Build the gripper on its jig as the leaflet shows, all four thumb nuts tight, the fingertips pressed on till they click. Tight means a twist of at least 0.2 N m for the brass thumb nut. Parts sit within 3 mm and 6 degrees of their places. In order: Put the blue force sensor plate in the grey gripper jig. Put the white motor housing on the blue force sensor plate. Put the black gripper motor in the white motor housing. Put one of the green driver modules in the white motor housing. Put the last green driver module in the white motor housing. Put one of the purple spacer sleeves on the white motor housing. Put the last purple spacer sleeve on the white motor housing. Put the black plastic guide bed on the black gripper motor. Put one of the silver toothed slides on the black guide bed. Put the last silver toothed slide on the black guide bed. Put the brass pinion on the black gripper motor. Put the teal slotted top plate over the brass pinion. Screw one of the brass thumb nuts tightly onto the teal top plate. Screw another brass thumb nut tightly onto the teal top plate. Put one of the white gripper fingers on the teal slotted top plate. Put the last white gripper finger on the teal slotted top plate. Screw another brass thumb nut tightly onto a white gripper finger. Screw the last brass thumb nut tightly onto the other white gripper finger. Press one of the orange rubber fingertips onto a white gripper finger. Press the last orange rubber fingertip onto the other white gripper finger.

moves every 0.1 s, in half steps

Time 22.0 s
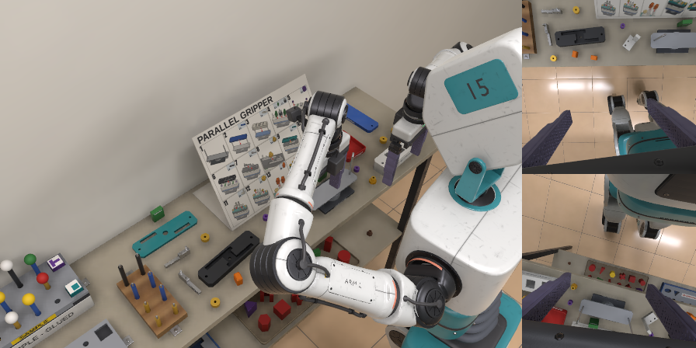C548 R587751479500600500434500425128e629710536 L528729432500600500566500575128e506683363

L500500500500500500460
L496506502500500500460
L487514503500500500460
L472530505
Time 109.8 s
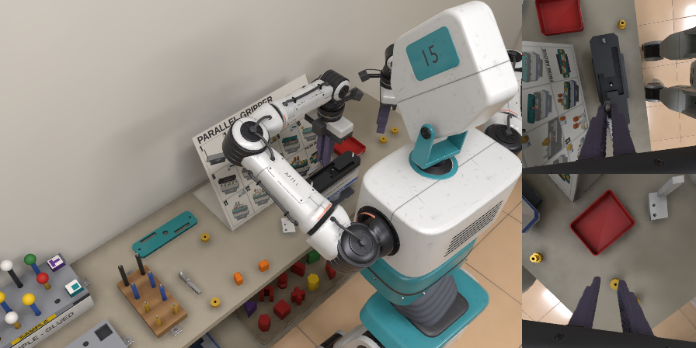C548 R594791560500600500516500599030e668723545 L544770504500600501565501424009e491697450

L583496535
L565500527503498499500
L546506520
L527512512
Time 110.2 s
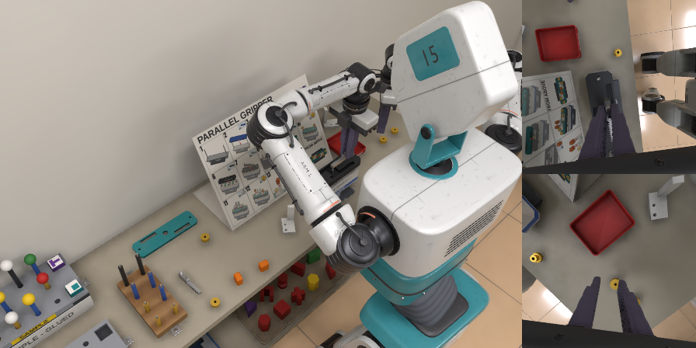C548 R594791560500600500516500599030e668723545 L559770510500600501566501425009e503696459

L513516505
L502512501
hold
hold
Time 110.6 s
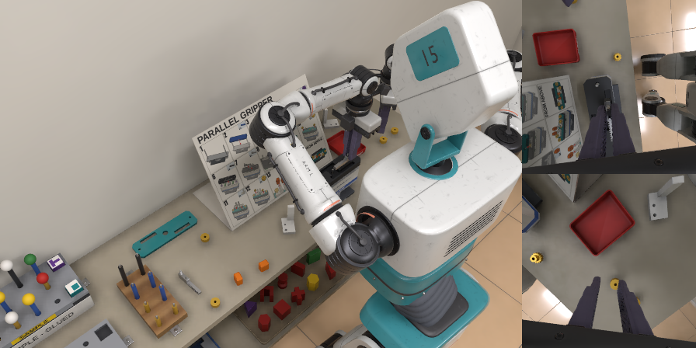C548 R594791560500600500516501599030e668723545 L560772510500600502566501425009e504697460

L500500500
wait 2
L499514502
L499528502
L500534500
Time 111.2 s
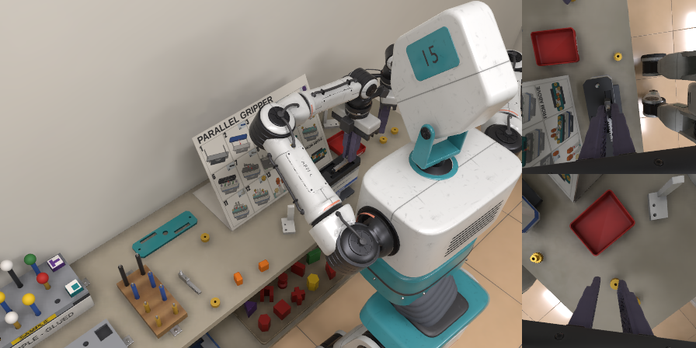C548 R594791560499600500516501599030e668723545 L560775511500600502566501425009e504699461

L500532500
L500526500
L500520500e503504504
L499518502e500500500
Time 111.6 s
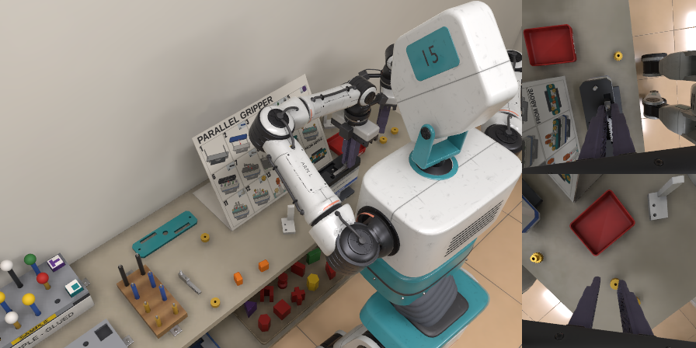C548 R594791560499600500516500599030e668723545 L561781511500600501566501425009e503701462

L499514502
L497508501
hold
hold
L497504501500500500517
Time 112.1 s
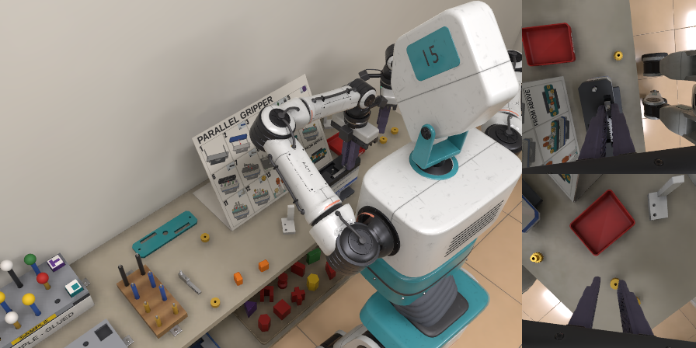C548 R594791560499600500516501599030e668723545 L561783511500600501566501425009e504702463

hold
hold
hold
hold
L500502500
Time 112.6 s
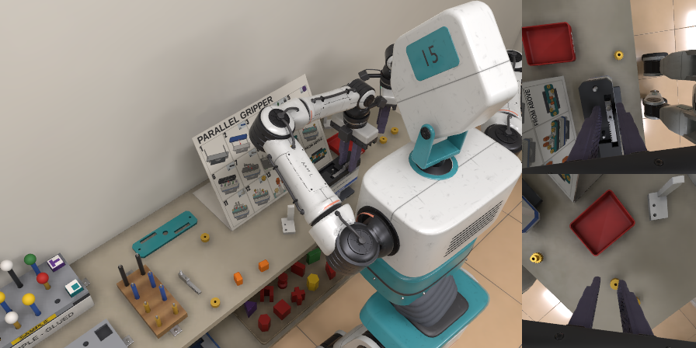C548 R594791560500600500516501599030e668723545 L560783511500600501566501425026e504702463

L500494500
L500482500
L498464499
L492448494500502500500
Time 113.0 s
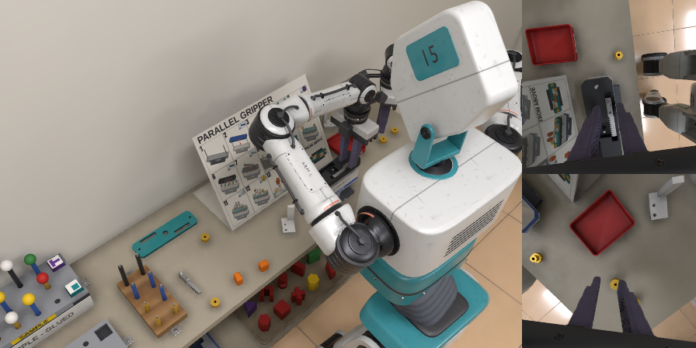C548 R594791560499600500516501599030e668723545 L560778510500600502566501425026e503700462

L474446482500510500500
L447462463500520500500
L419484444500528500500e428494435
L398502431500536500500e415506417
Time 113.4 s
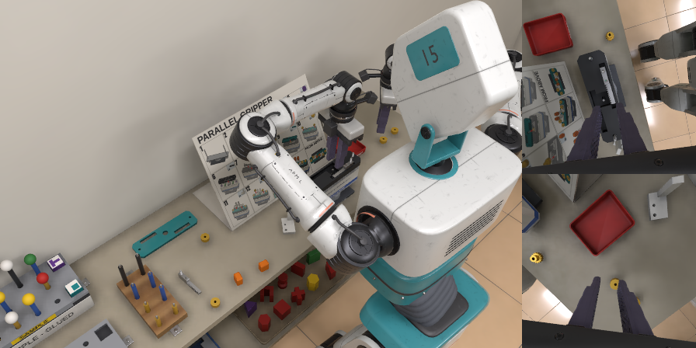C548 R594791560499600499516501599030e668723545 L546771501500600502552502415026e493697452

L390514426499540502500e412520404
L388522425497542501500e418532398
L386524424497542501500e427536389
L385526422497542501500e441538385
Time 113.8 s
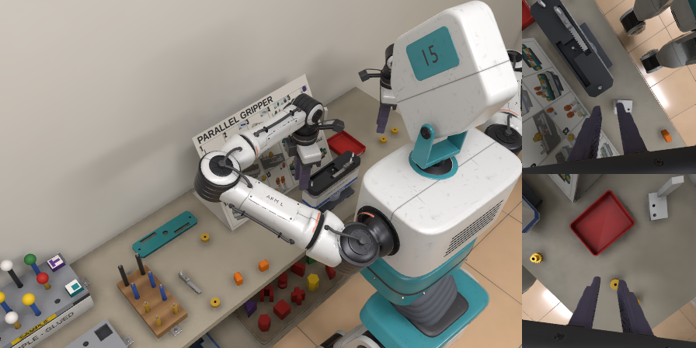C548 R594791560499600499516501599030e668723545 L522775485501600502523502403026e475703429

L387528423499542502500e453540378
L388528425499542502500e467542379
L386528424498542504500e480540379
L386528424498542504500
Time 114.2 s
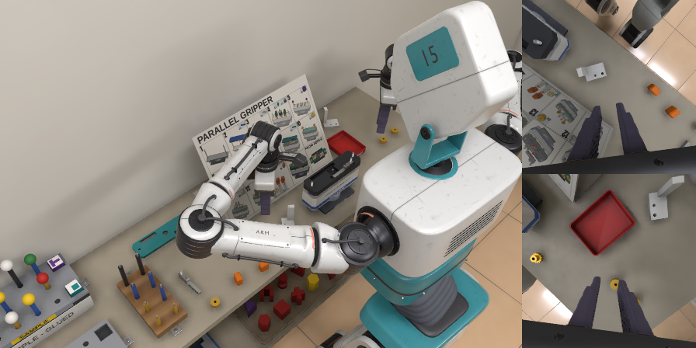C548 R594791560499600499516501599030e668723545 L497781468500600502491502400026e467712401

L387526423499542502500
L386526424497542501500
L386528424497542501500
L388528425499542502500
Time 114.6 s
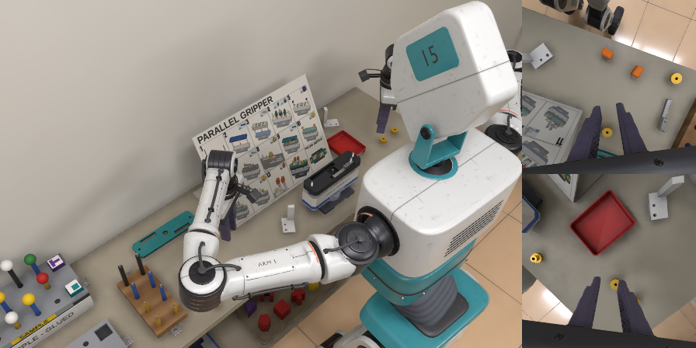C548 R594791560499600499516501599030e668723545 L473787451501600501461502408026e469721378

L393526428500540504500
L403524435498536504500
L416522445499530502500
L428520453499526502500
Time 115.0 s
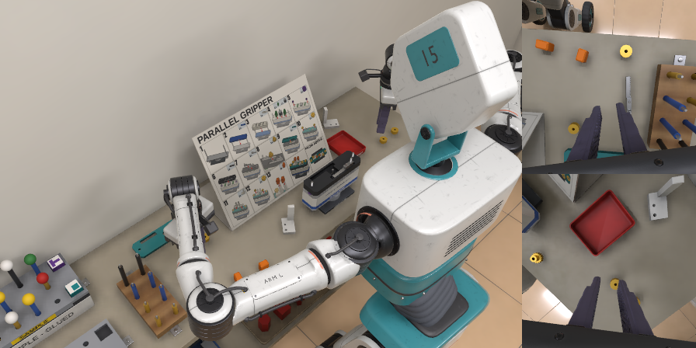C548 R594791560499600499516501599030e668723545 L453792438501600501439501421026e474726366

L444520464499520502500
L463524476499514502500
L478524486499508502500
L491520495
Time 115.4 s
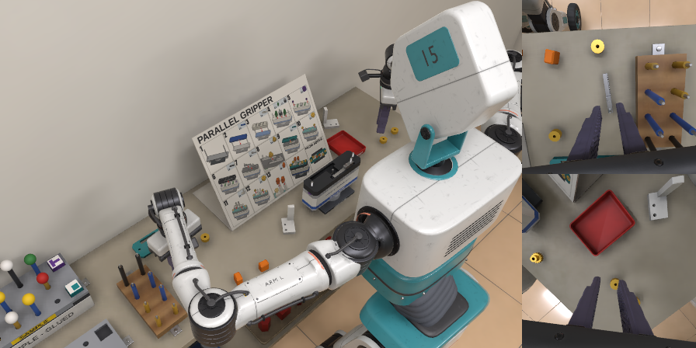C548 R594791560499600500516501599030e668723545 L446797433500600501432501427026e475727364

L498514499
L502508501
hold
hold
hold
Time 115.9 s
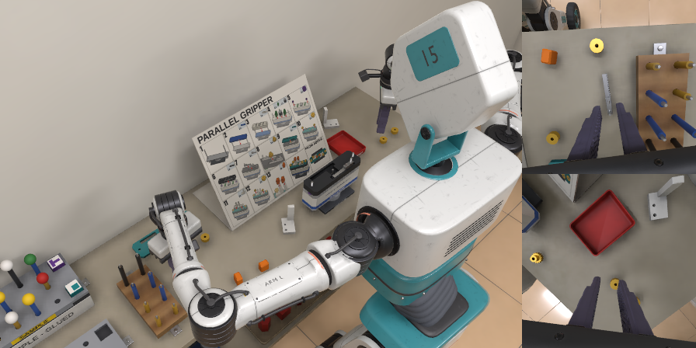C548 R594791560500600500516501599030e668723545 L446799433500600500432500427026e475727364

L499512502
L501524503
L502534501
L500536500
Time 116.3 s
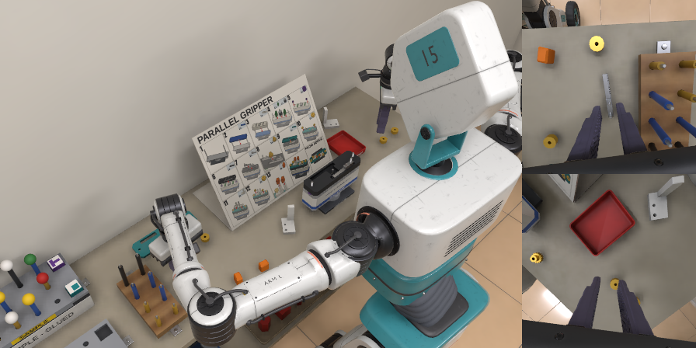C548 R594791560500600500516501599030e668723545 L446803433500600500432500427026e475727364

L500528500
L500516500
L500506500
L500502500
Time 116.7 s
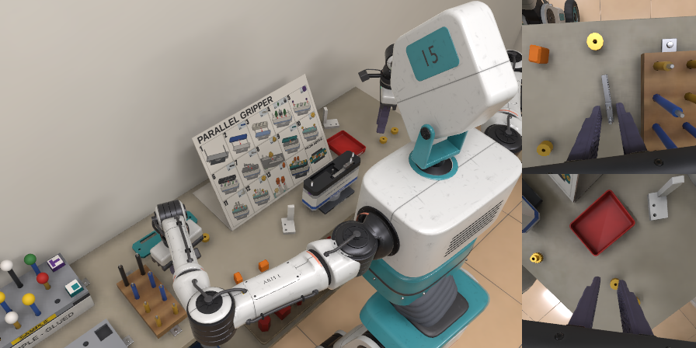C548 R594791560499600500516501599030e668723545 L446807433500600500432500427026e475728365

hold
hold
L500500500500500500474
hold
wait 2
